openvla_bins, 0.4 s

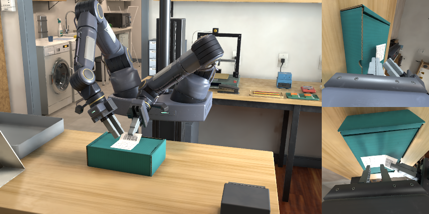R -149 90 1243, 54 84 6, 30 -27 92, 28. L -107 95 1300, -26 74 -62, -15 -67 -73, 0. Base. Camera 549, 1 -96 -28

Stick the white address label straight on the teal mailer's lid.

143 150 129 128 128 128 65 129 127 128 128 128 128 35 128 128 128
